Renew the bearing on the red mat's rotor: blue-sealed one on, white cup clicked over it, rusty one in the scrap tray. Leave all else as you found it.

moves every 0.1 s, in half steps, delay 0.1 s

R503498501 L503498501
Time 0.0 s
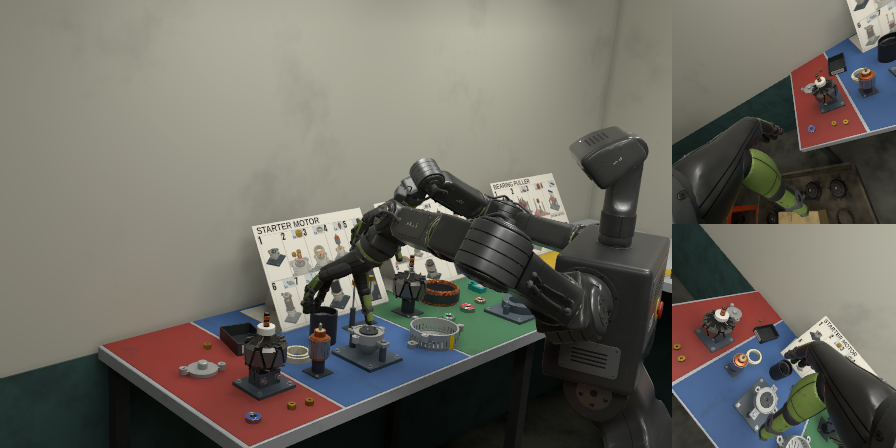C515 R533635697500600499412501547096t515488623i521606624m504606625r487607622l472604602e612618727 L513635603500600501588501453096t515512623i521394624m504394625r487393622l472396602e564578520

B503500500
B509499500
B518499500
B528498500
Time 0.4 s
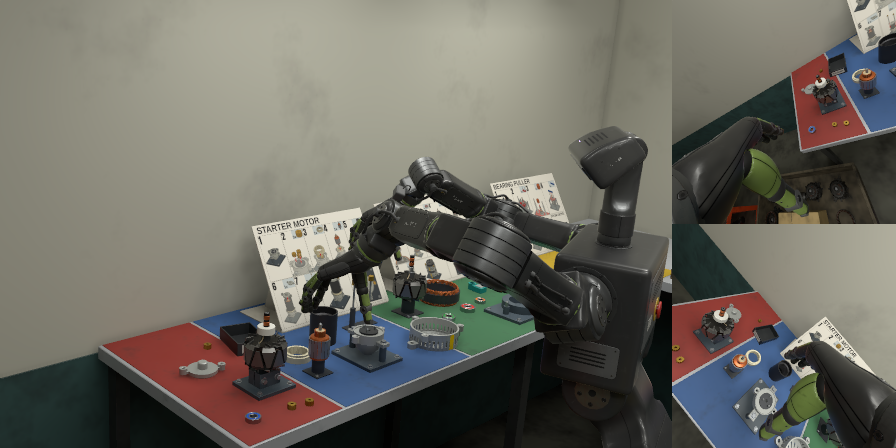C515 R532634698500600499412500547096t515488623i521606624m504606625r487607622l472604602e610618728 L511635603500600501588501453096t515512623i521394624m504394625r487393622l472396602e562578521

B536498500
B543497500
B549497500
B553497500
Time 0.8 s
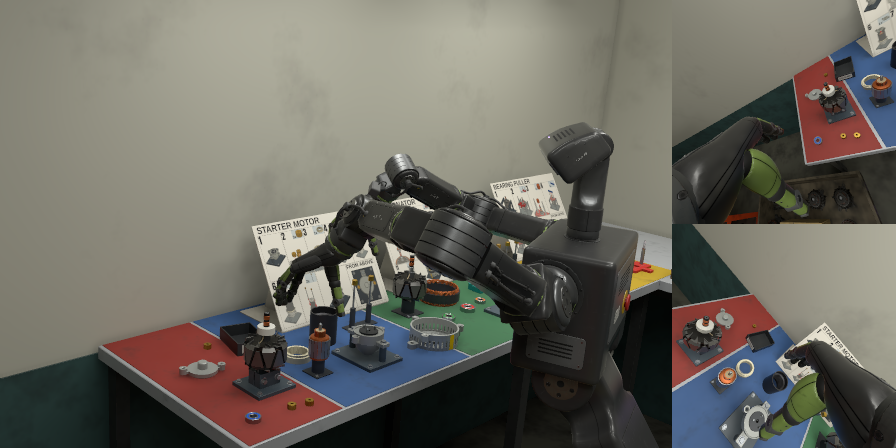C515 R517635707500600499412500547096t515488623i521606624m504606625r487607622l472604602e598618735 L497635612500600501588501453096t515512623i521394624m504394625r487393622l472396602e550578529

B554497500
B555497500
B554497500
L506496500 B552497500
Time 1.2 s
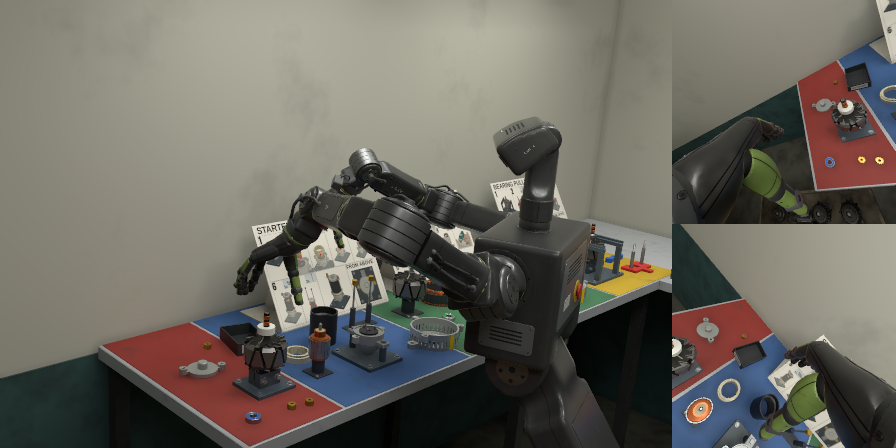C515 R497635719500600499412501547096t515488623i521606624m504606625r487607622l472604602e578618748 L477635625500600501588501453096t515512623i521394624m504394625r487393622l472396602e530578541

B547497501
B542497501
B534498500
B526498500
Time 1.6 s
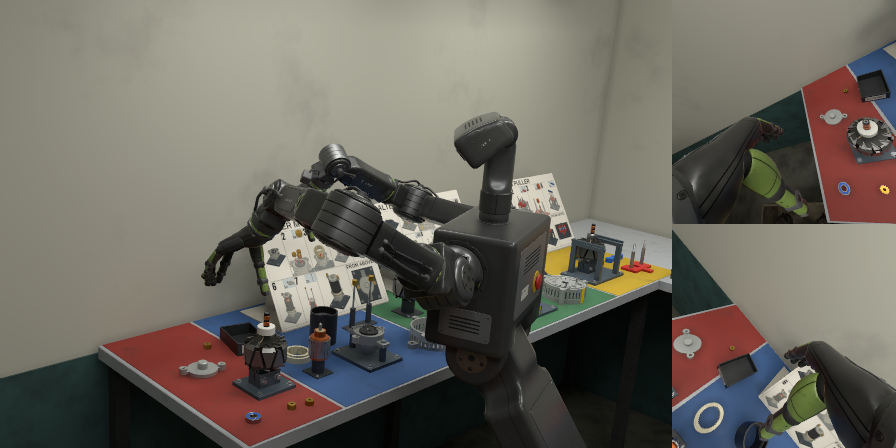C515 R480635730500600499412501547096t515488623i521606624m504606625r487607622l472604602e561618759 L460635635500600501588500453096t515512623i521394624m504394625r487393622l472396602e513578551

B517499500
B508499500
hold
hold
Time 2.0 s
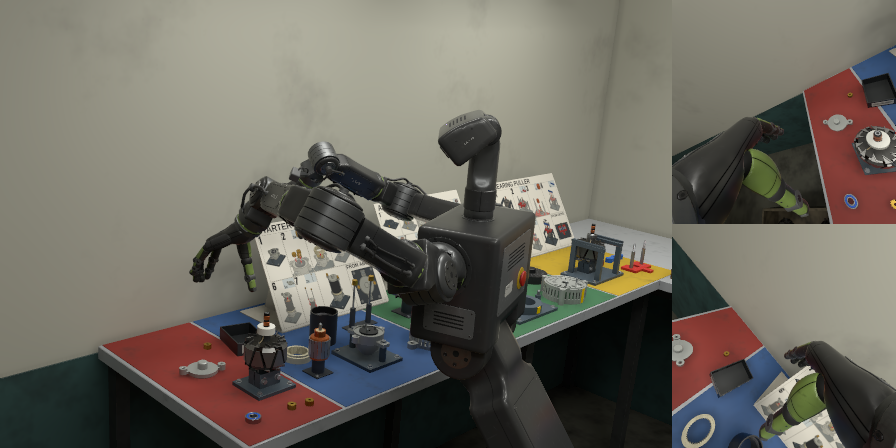C515 R475635733500600499412501547096t515488623i521606624m504606625r487607622l472604602e554618763 L455635638500600501588500453096t515512623i521394624m504394625r487393622l472396602e506578555

hold
hold
hold
hold
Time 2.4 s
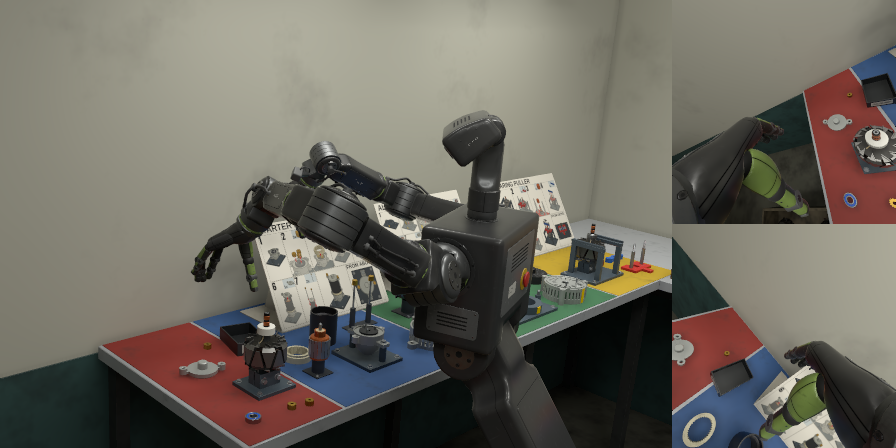C515 R475635733500600499412501547096t515488623i521606624m504606625r487607622l472604602e554618763 L455635638500600501588501453096t515512623i521394624m504394625r487393622l472396602e506578555

hold
hold
hold
hold
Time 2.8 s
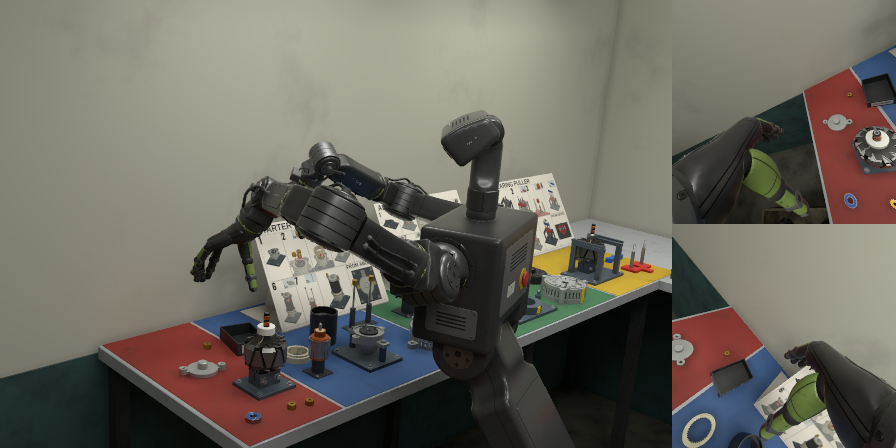C515 R475635733500600499412501547096t515488623i521606624m504606625r487607622l472604602e554618763 L455635638500600501588501453096t515512623i521394624m504394625r487393622l472396602e506578555

hold
Li501500500r500516501l500505502
Li502500500m501500500r500543492l502529507
Li502500500m502500500r502562465l506558491
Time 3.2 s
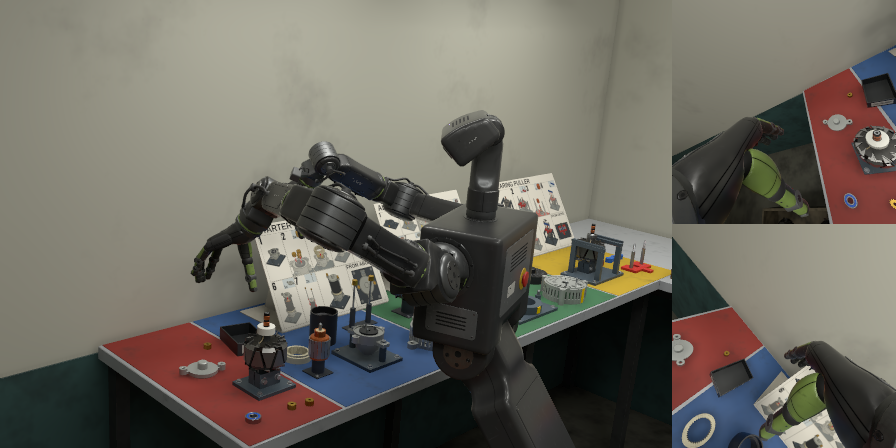C515 R475635733500600499412501547096t515488623i521606624m504606625r487607622l472604602e554618763 L455635638500600501588500453096t515512623i522395624m504394625r487404623l472400604e506578555

Lr503547448l507558463
Ll505531455
Ll501507468
Ll500500490
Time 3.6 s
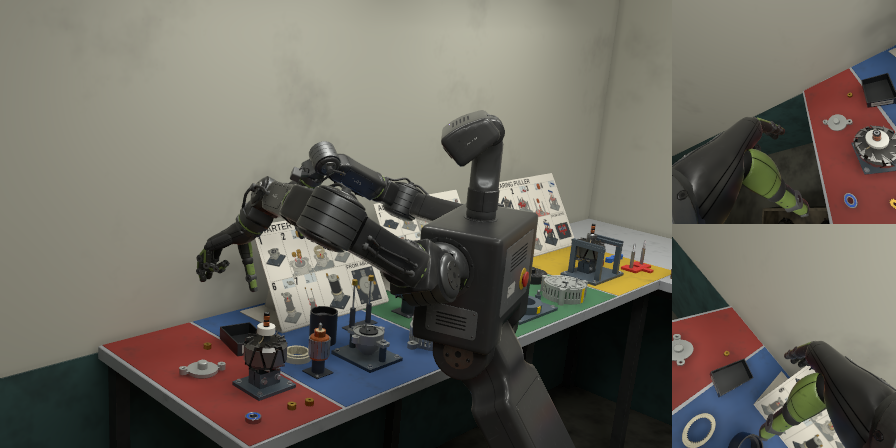C515 R475635733500600499412501547096t515488623i521606624m504606625r487607622l472604602e554618763 L455635638500600501588501453096t515512623i523394624m506394625r490460571l479462567e506578555

Lr500499496l500500495
Lr500500498l501500498
Ri501500500m501500500r500484501l500495502 Lr500500498
Ri502500500r500456492l502471507 Lr500500499l500499499
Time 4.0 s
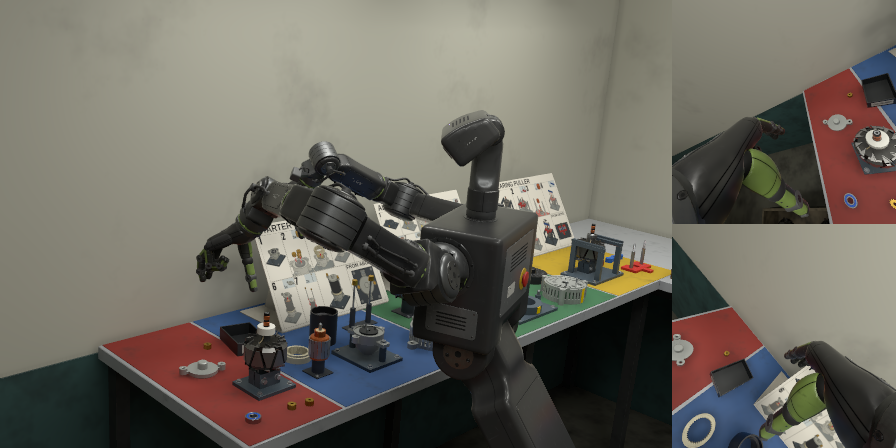C515 R475635733500600499412501547096t515488623i521606624m504606625r487606622l472604602e554618763 L455635638500600501588501453096t515512623i523394624m506394625r490460568l479462560e506578555

Ri502500500m502500500r502438465l506442491
Rr503453448l507442463
Rr502480458l505469455
Rr501497481l501493468
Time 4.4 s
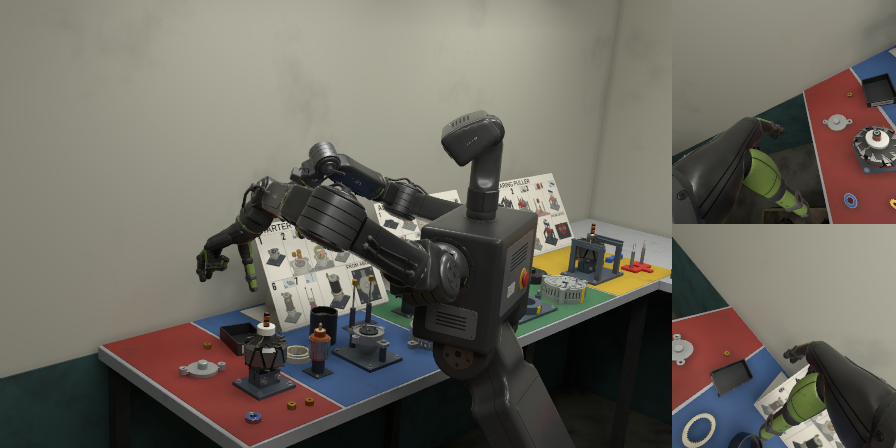C515 R475635733500600499412501547096t515488623i523606624m506606625r490540579l479539582e554618763 L455635638500600501588501453096t515512623i523394624m506394625r490460567l479461559e506578555

Rl500500490
Rr500500498l501500498 Lt500497501i500504501m500504500
Rr500500498l501500498 L511502513500506500500t500488501i500515501m500512500
Rr500500498 L520508531498512501500m500512500
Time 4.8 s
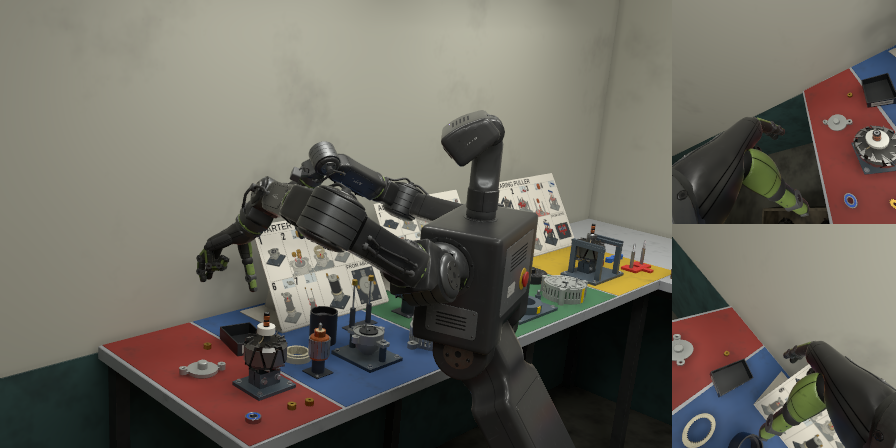C515 R475635733500600499412501547096t515488623i523606624m506606625r490539569l479538562e554618763 L455635638500600501588501452096t515511624i523398625m506396625r490460567l479461559e506578555

Rr500500498 L534520558498522501500t500488500i501511500m500512500
L546532579498532501500t500494500m500505500
Rr500501499l500501499 L550544590500538500500t500494500i500504500m500505500
L550550590502540499500t500496500i500501500m500501500r500500499
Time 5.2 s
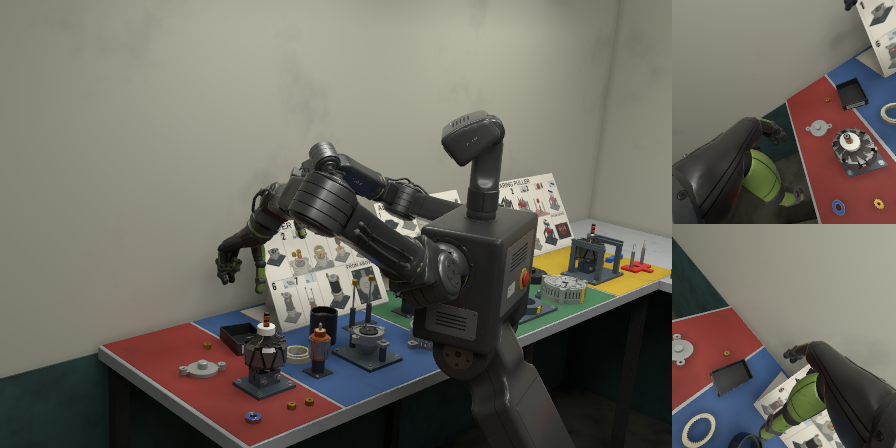C515 R475635733500600499412501547096t515488623i523606624m506606625r490539567l479538560e554618763 L463641652500600499577500437071t515497624i524412626m506409625r490460567l479461559e502574563

L547554587502540499500t500486500i499506500m500506500r500500498l500500499
L545558581502540499500t500497500i500501500m500502500r500500499l501500500e448524566
L534554562502532499500t500502500e452538548
L520544537502522499500r500500501l500500501e467532531
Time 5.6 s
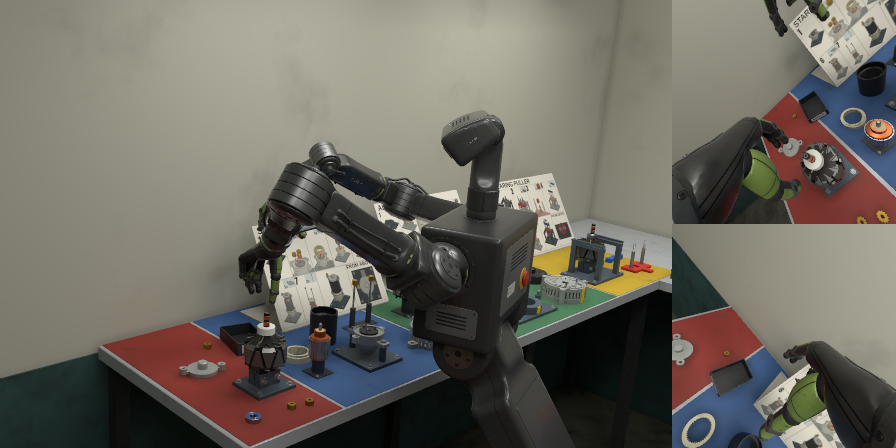C515 R475635733500600499412501547096t515488623i523606624m506606625r490540566l479539560e554618763 L472653670500600499556499417059t515488624i523415626m506414625r490460565l479461559e493574578

L510524516503512501500i500499500
Li500499500
hold
hold
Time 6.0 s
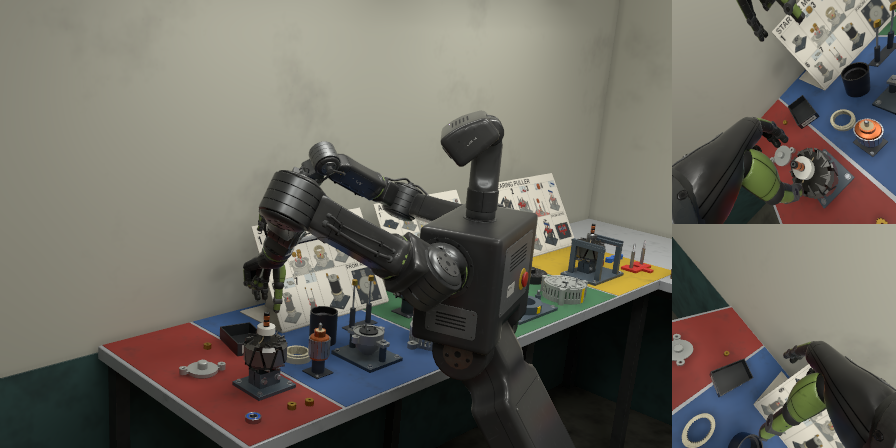C515 R475635733500600499412501547096t515488623i523606624m506606625r490540566l479539560e554618763 L473658673500600500550500413065t515493624i524414626m506413625r490460566l479461560e489578582

hold
hold
hold
hold
L504496500
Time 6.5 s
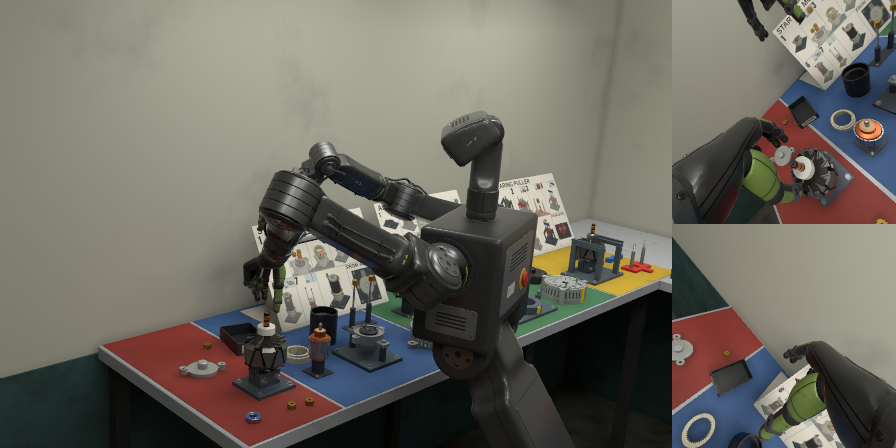C515 R475635733500600499412501547096t515488623i523606624m506606625r490540566l479539560e554618763 L473658673500600500550500413065t515493624i524413626m506413625r490460566l479461560e489579582

hold
hold
hold
L502516499t500495500i500504500m500505500
L500536500
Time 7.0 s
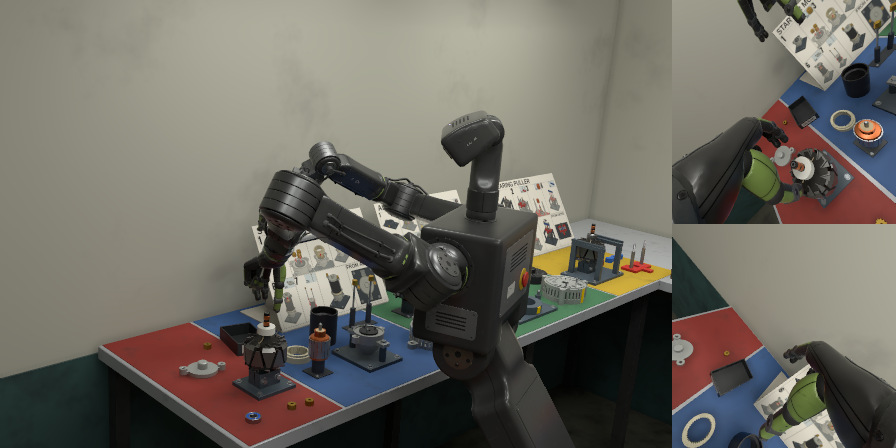C515 R475635733500600499412501547096t515488623i523606624m506606625r490540566l479539560e554618763 L473658673500600500550500413065t515493624i524413626m506413625r490460566l479461560e489578582

L500558500t500495500i500504500m500505500
L501568502t500496500
L503556501t501482498i499509499m500509498r500499498l500500498
L503532501t500491500i500510500m501510500r500499500l501500500
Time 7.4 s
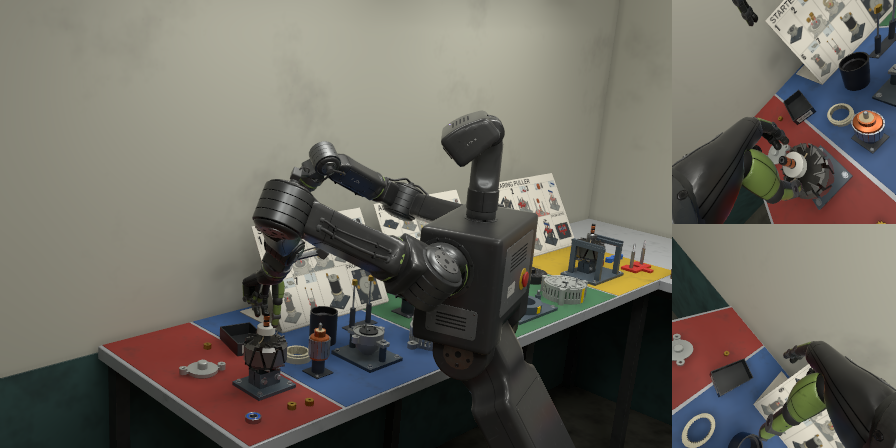C515 R475635733500600499412501547096t515488623i523606624m506606625r490540566l479539560e554618763 L473669673500600500550500413054t515488624i524418626m506418625r490460566l479461560e485584585

L502512499t500490500i500512500m501511500
Lt499504500i501511500m500510501r500500501l500500501
Lt499500500i500509500m500501500
Lt501481496i499507498m499508497r500500498l500500499
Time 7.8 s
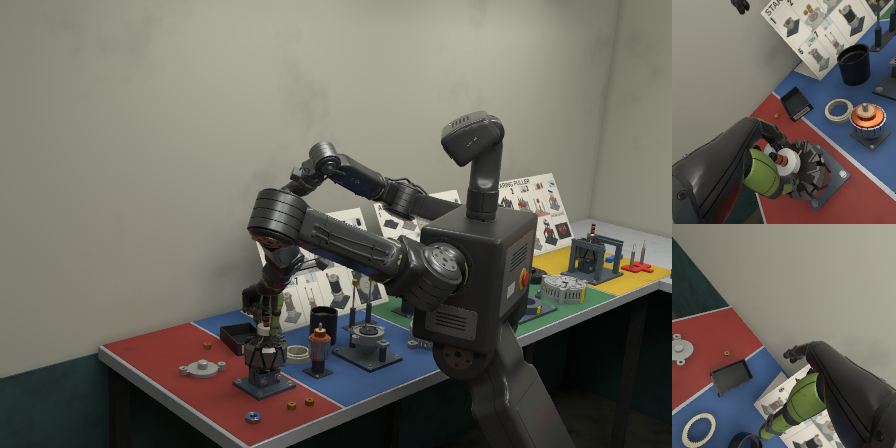C515 R475635733500600499412501547096t515488623i523606624m506606625r490540566l479539560e554618763 L473674673500600500550500413036t515479625i524430626m507428626r490459566l479461560e483587586

Lt503463487i498513495m499515493r500500497l500500497
Lt505454480i497518493m499520491l501500497
Lt505457481i497519493r500500497
Lt505457481i497523493m500523491r500500497l501499498
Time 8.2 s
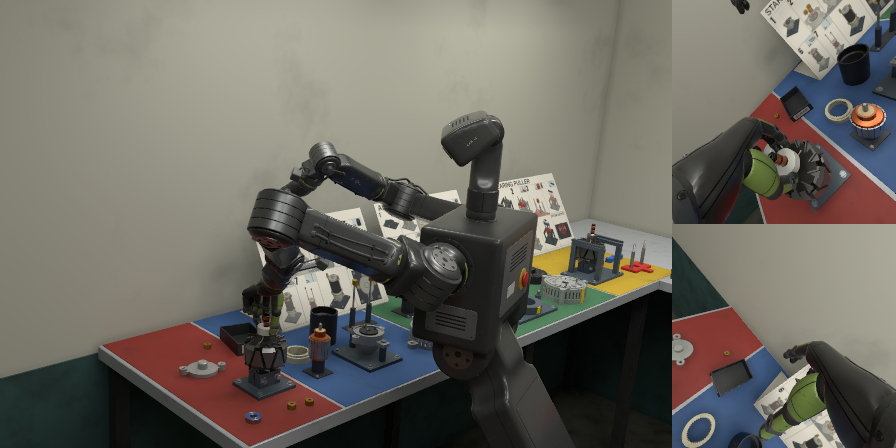C515 R475635733500600499412501547096t515488623i523606624m506606625r490540566l479539560e554618763 L473674673500600500550500413032t515477624i524430625m506429625r490459564l479461557e483587586

L503496501l500500498
L503492501r500500497l500500498
L503488501l500500498
L503484501i497522492r499500497l500499498
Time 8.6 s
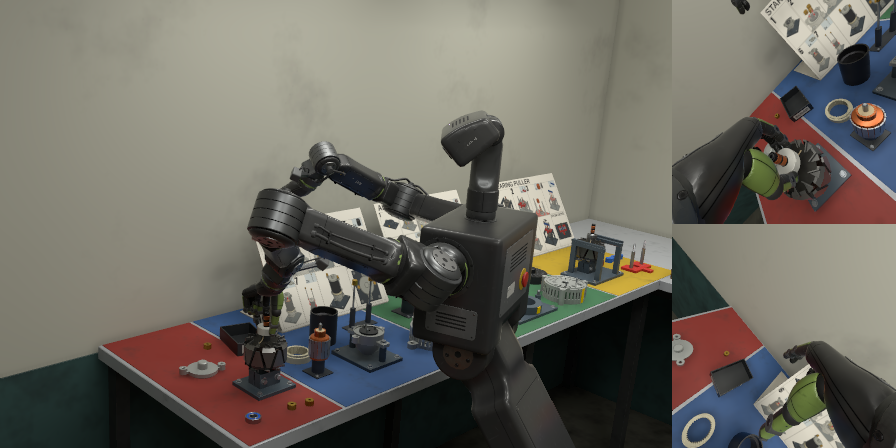C515 R475635733500600499412501547096t515488623i523606624m506606625r490540566l479539560e554618763 L473674673500600500550500413032t516477624i524431625m507429625r491460560l479460555e483587586

L503480501
L504482499r500499498l500499498
L504480499
R501500497t500505501i500493501m500494500 L502470499
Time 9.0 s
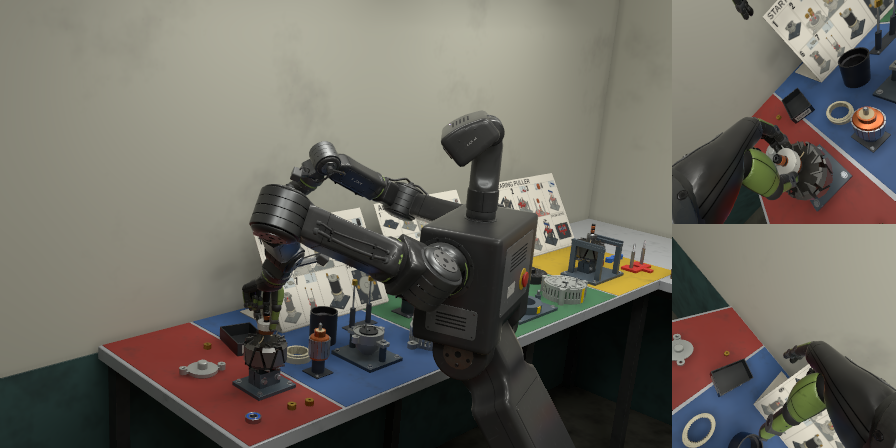C515 R475635733500600499412501547096t515488623i523606624m506606625r490540566l479539560e554618763 L473671673500600500550500413032t516477624i525431625m507429625r490459558l478459552e484585585

R501504485500496500500t500512501i500485501m500488500 L502448499t505456480r499499499l500499499
R501508468503492501500t500513501i501486501m500488500 L498426501e524462485
R502514452503488501500t500513500i501489500m500488500 L483412500e524468483
R502516442500486500500t500512500i500489500m500488500 L461412499498502501500e517482483
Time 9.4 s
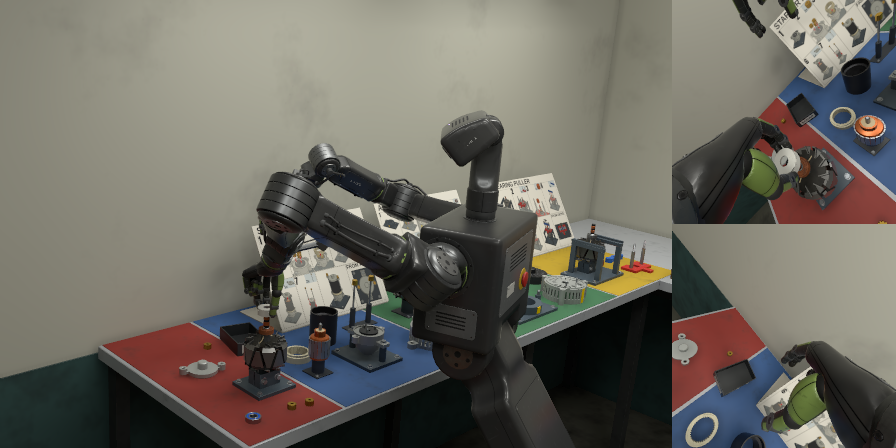C515 R475636730500600500411500545080t515499624i523592626m506596625r490540566l479539560e553618762 L472660673500600500550501413032t516477624i525431625m507429625r490458556l478458551e488579583

R500520436500484500500t500513500i500489500m500488500 L437420502500506500500
R499520439500484500500t500511500i500495500m500488500 L418432503499506498500
R497520439500484500500t500512499i500496499m500495499r500500499l500500499 L406442500499504498500
R499520439500484500500t500502500i500497500m500496500r499500500l500499500 L404448501500504500500
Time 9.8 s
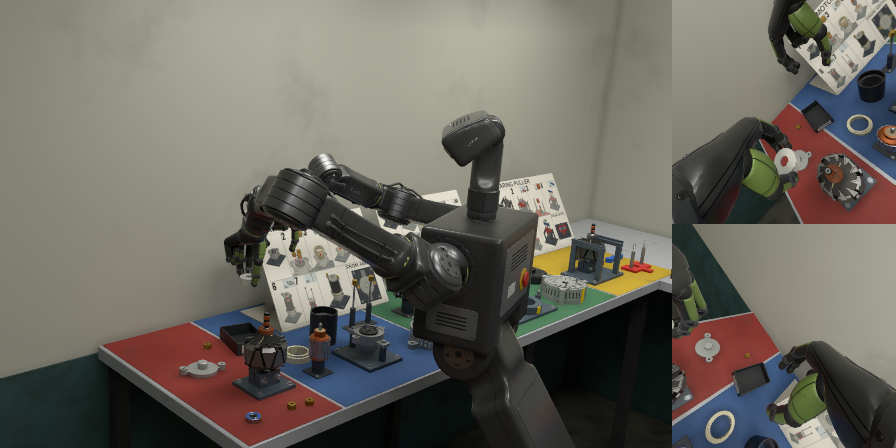C515 R474640717500600500406500534052t515513624i524580626m506581625r490540566l479539560e549621758 L459643673500600500548500412032t516477624i525431625m507429625r490458556l478458551e490578580

R501520438500484500500t501509499i499493499m500494499r500500499l500500499 L403452502501506502500
R501518440498484501500t502522495i499486498m500486497r500500497l500500498 L407458502
R501520440498486501500t500498500i500501500m500501500r500501500l500500501 L429468503500504500500
R501520440500486500500i501505501m500505501r500500501l500500501e479518472 L454478502
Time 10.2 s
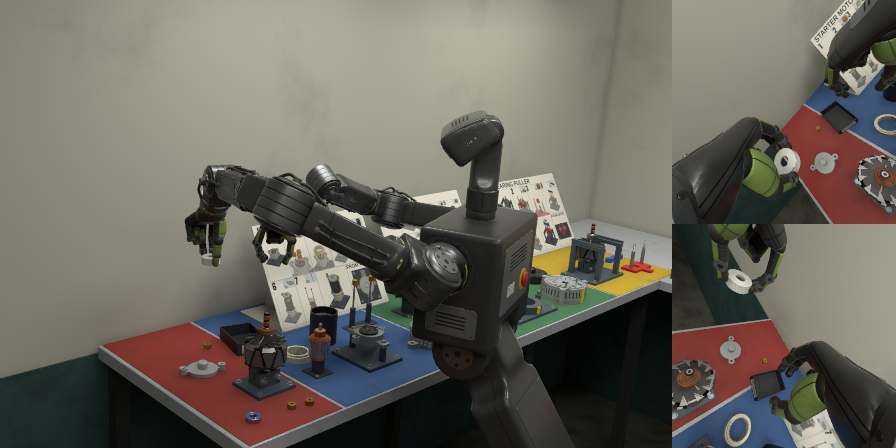C515 R474645703500600500403500523030t516526623i523572624m506572624r490540565l479539558e545623753 L438633673500600500545500411032t516477624i525431625m507429625r490458556l478458551e485582586

R501520440500484500500 L479488501
R501520440500484500500 L496494500
R501522440500484500500
R501524440500484500500
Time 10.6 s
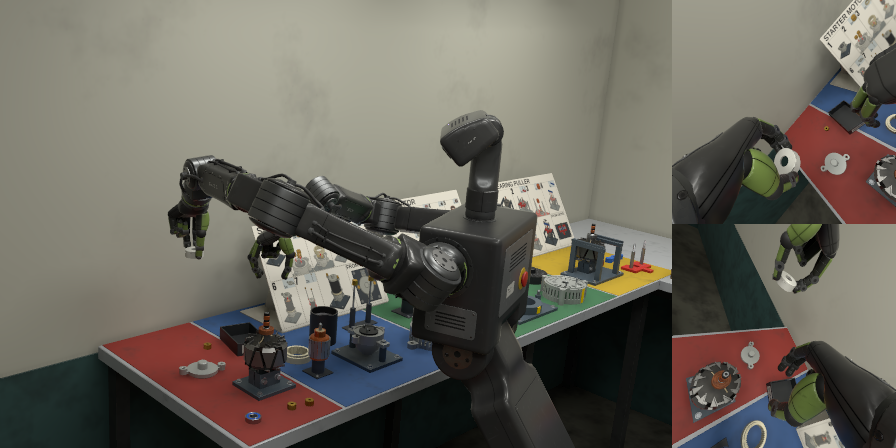C515 R473650690500600500401500512044t515518624i524576625m506576625r490540566l479539559e540625747 L431631673501600500543500410032t516477624i525431625m507429625r490458556l478458551e484584590

R500526442498484501500
R500526447498486501500
R501524457501488502500
R503522467501490502500
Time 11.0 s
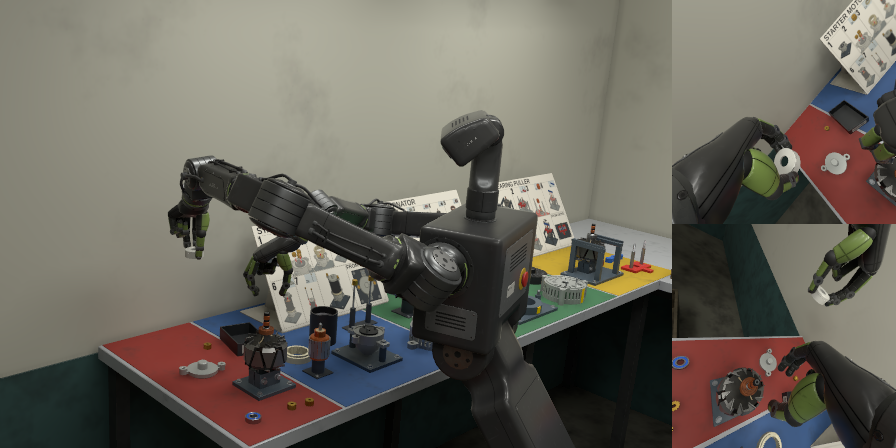C515 R473656677500600500400500500044t515517624i524576625m506576625r490540566l479539559e537628741 L431631673501600500544500410032t516477624i525431625m507429625r490458556l478458551e484584590

R503512484498494501500
hold
R503498501
hold
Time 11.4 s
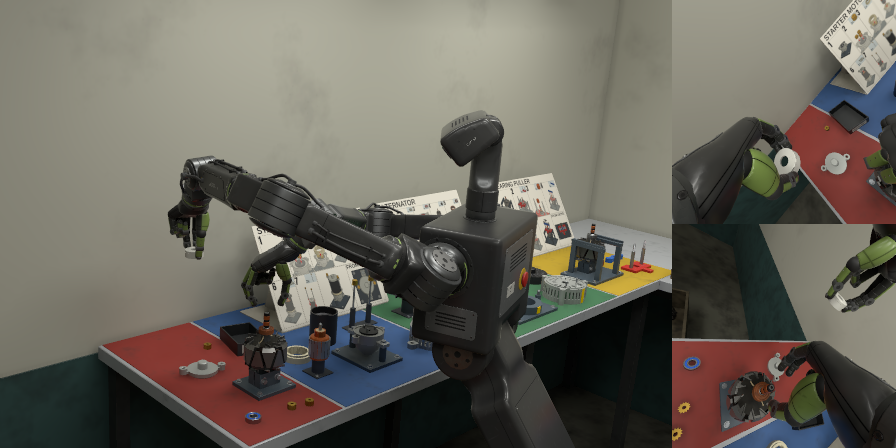C515 R473659673500600500400500495044t515517624i524576625m506576625r490540566l479539559e536629739 L431631673501600500544500410032t516477624i525431625m507429625r490458556l478458551e484584590

hold
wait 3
R505496502
hold
R505496502
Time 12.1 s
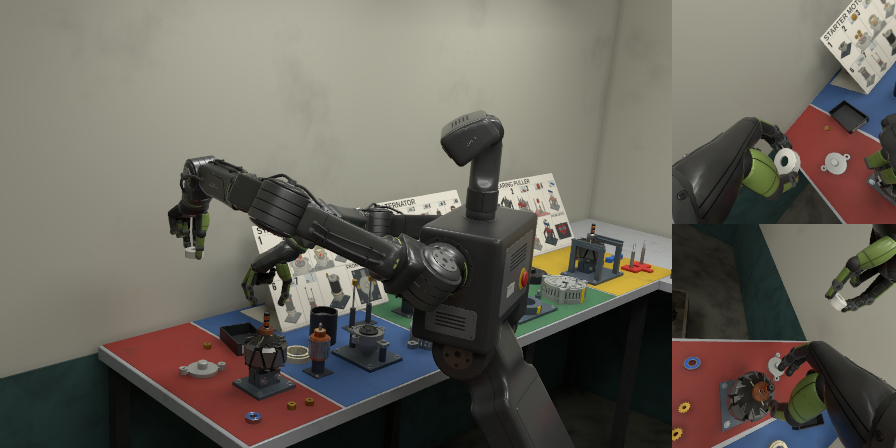C515 R473659673500600500400500495044t515517624i524576625m506576625r490540566l479539559e536630739 L431631673501600500544500410032t516477624i525431625m507429625r490458556l478458551e484584590

hold
hold
R503516497e500516494
R502536495e502526495
R503560497e508540497
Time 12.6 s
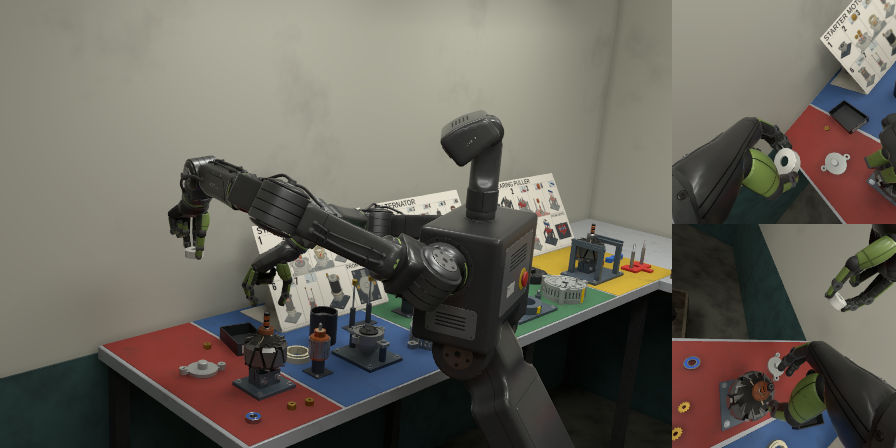C515 R473660673500600500400500496044t515517624i524576625m506576625r490540566l479539559e536631739 L431631673500600500544500410032t516477624i525431625m507429625r490458556l478458551e484583590

R504570499t500506500i500494500m500495500
R504558499t500512500i500488500m500489500
R504534500t500512500i500488500m500489500
R503514501t500502500i499499500m500499500
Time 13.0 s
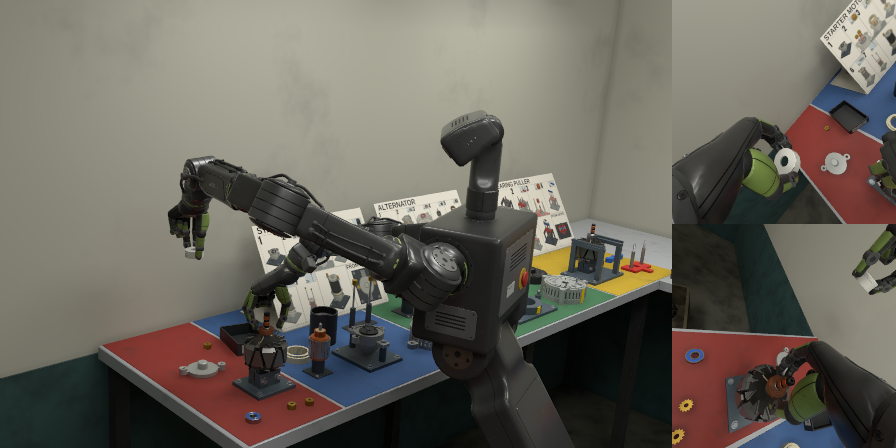C515 R473673672500600500400500495034t515522624i524571626m506571625r490540566l479539559e538638739 L431631673501600500544500410032t516477624i525431625m507429625r490458556l478458551e484584590

R504506500t500506499i499499499m500499499r500500498l500500499
Rt501513497i499495498m500496498r500500497l501500497
Rt501515496i499493498m500493498r500500497 Lt506456480i496523492m499523490r500499499
Rt501516496i499491498m500491498r500500497l501501497
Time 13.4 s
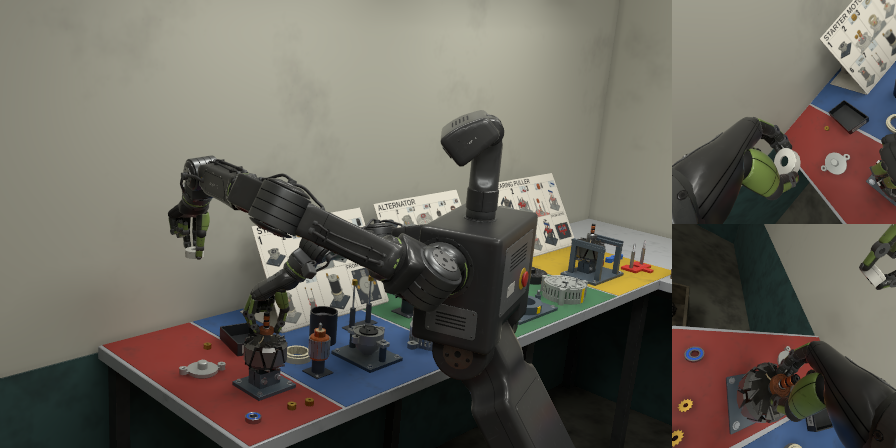C515 R473675672500600500400500495028t515526624i524568625m506570625r490540564l479539558e538639739 L431631673500600500544500410032t516477624i525431625m507429625r490458556l478458551e484583590

R503496501i499491498r500500497
R503488501m500491497r500500497l500500498
R503478501r500500497l500500498
R504462500
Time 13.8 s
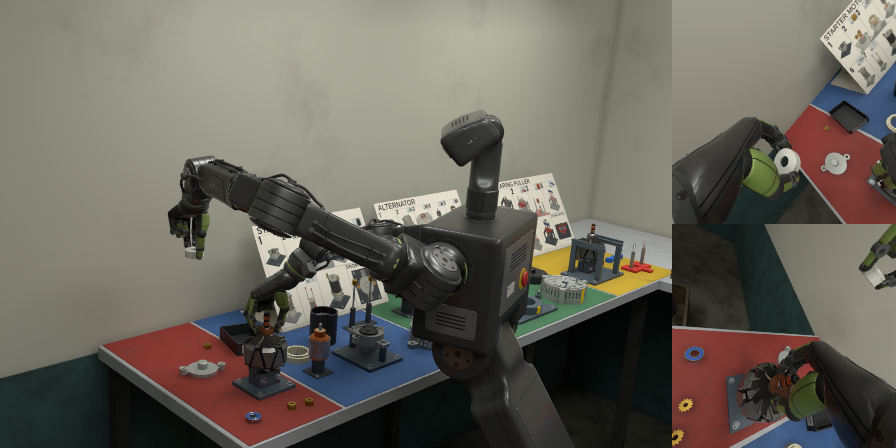C515 R473675672500600500400500496027t515526624i524568625m506569625r490540561l479540555e538639739 L431631673501600500544500410032t517477624i524431625m507429625r490457556l478458551e484584590

R504448500r500501497l500501498
R503434501 Lt503462485i497519494m498519493
R501432504 Lt502468488i498516495m499516494
R498450522500508500500t501516496r499501499l500501499e496478501 Lt502468489
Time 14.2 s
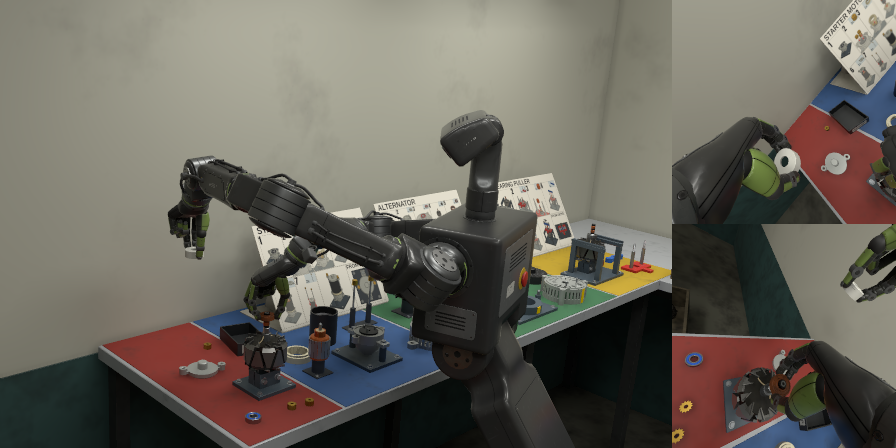C515 R473665672500600500400500495027t515526624i524568625m506569625r490541557l478541552e536633739 L431631673501600500544500410032t517477624i523431625m507429625r490457556l478458551e484583590

R489476547500518500500e503492509
R478506574500528500500e512502521
R473526593500534500500r500502499e519512527
R472542598500538500500e520522525
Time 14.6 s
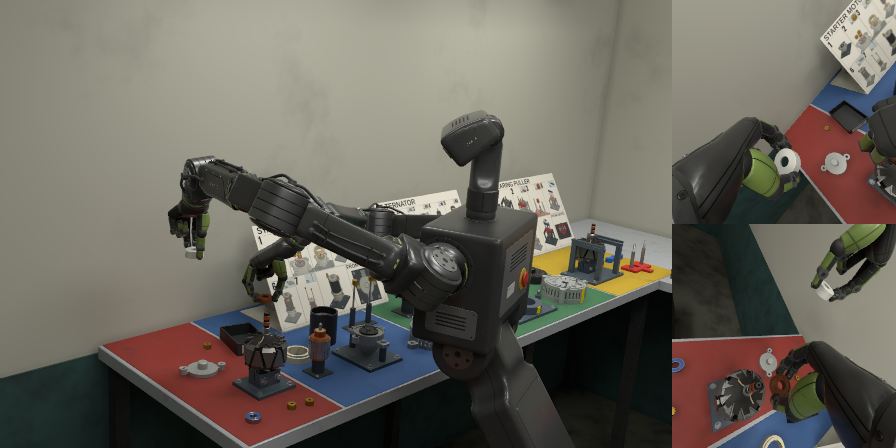C515 R470659681500600500400500507027t515526624i524568625m506568625r490541557l478542552e537630741 L431631673500600500544500410032t517478624i523431625m507429625r490457556l478458551e484583590

R473548593500538500500
R473554589501538502500 Lt501467488
R474558586501536502500
R476562586503536501500
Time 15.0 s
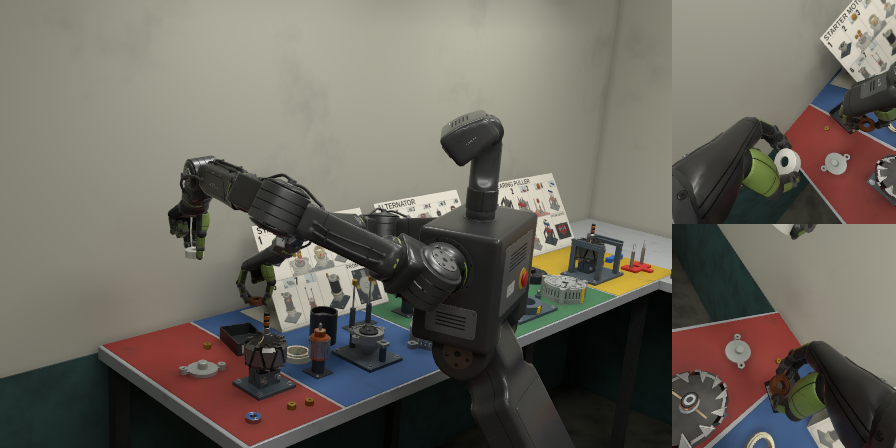C515 R463670701500600499406500535027t515526624i524568625m506568625r490543556l478542551e541635746 L431631673500600500544500410032t517478624i523431625m507429625r490457556l478458551e484583589

R477566581502536499500
R477570577500536500500e500510496
R477568570501536502500
R484554555501528502500
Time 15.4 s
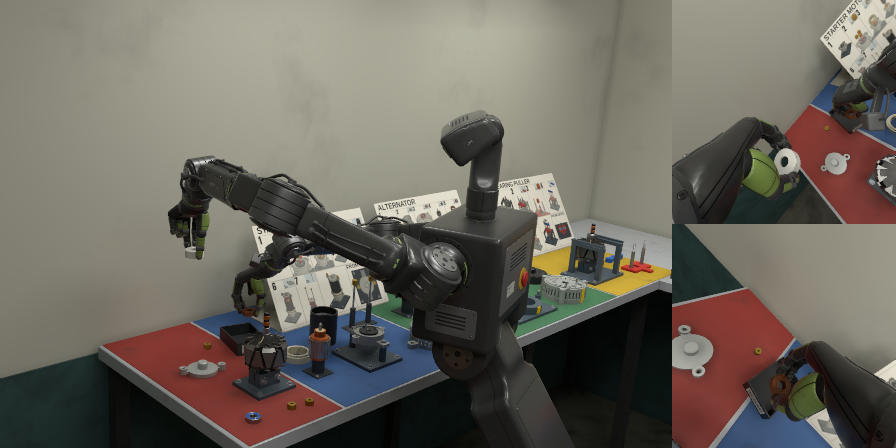C515 R457685719501600500419501559027t515526624i524568625m506568625r490543556l478542551e543639747 L431631673500600500544500410032t516477624i523431625m507429625r490457556l478458551e484584589

R491538533501518502500
R497516516
hold
hold
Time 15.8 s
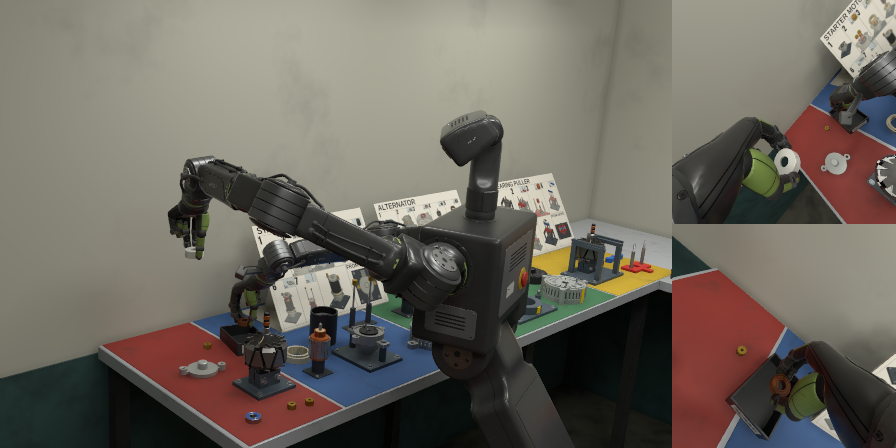C515 R454694727500600500429500570027t515526624i524568625m506568625r490543556l478542551e542641744 L431631673501600500544500410032t516477624i523431625m507429625r490457556l478458551e484584589

Rt502517495l500500499
hold
hold
R500520504500502500500e495498493 Lt501467489
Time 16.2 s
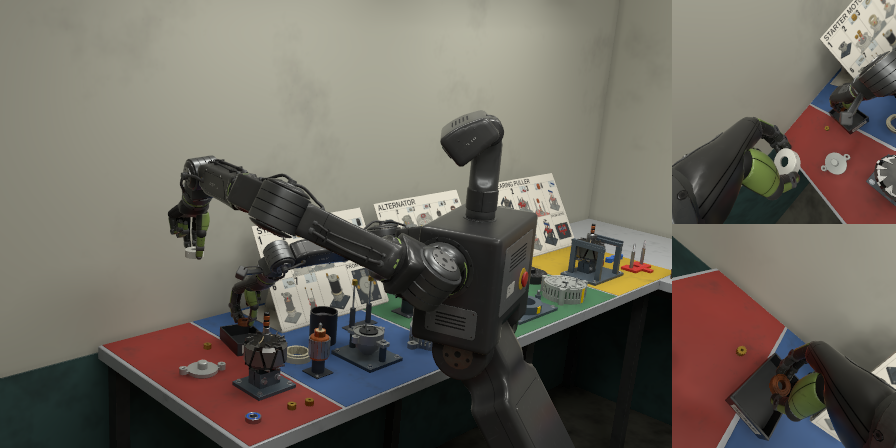C515 R454694727500600500429500570027t515526624i524568625m506569625r490543556l478542551e542641744 L431631673500600500544500410032t516477624i523431625m507429625r490457556l478458551e484584589

R499540509e495502491
R501550508e496510489
R503552503e499522485
R503540501
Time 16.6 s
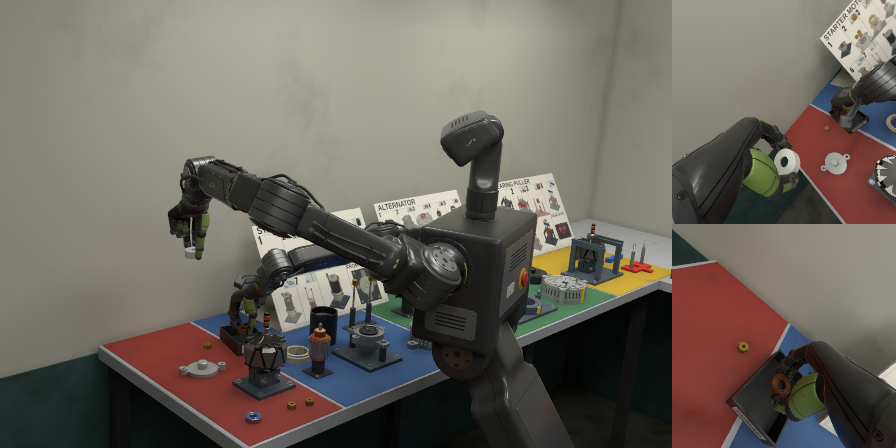C515 R454702728500600501429500571027t515526624i524568625m506569625r490543556l478542551e542642743 L431631673501600500544500410032t515478624i523431625m507429625r490457556l478458551e484584589

R503524501
R503508501
hold
hold
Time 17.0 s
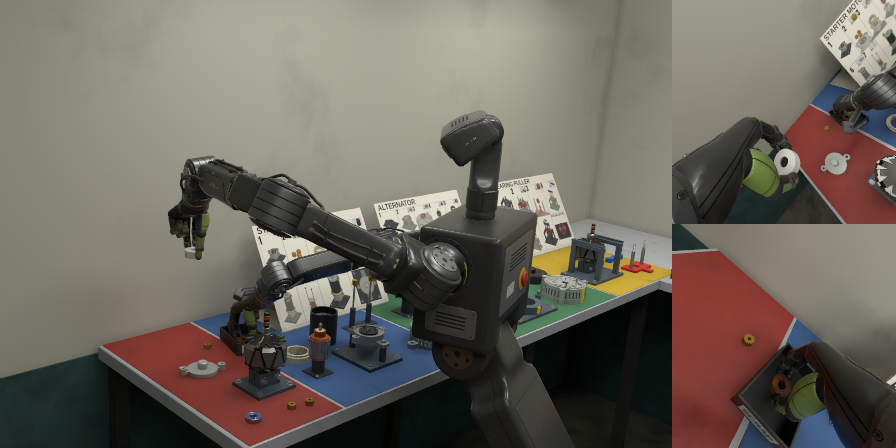C515 R454708729500600500429500571027t515526624i524568625m506569625r490543556l478542551e542645742 L431631673500600500544500410032t515478624i524431625m507429625r490457556l478458551e484584589

hold
Rt501508498i499496499m500496499
R503498501t500501500i500500501m500499500
Rt500498500i500502500m500502500
Rt500496500i500504500m500504500
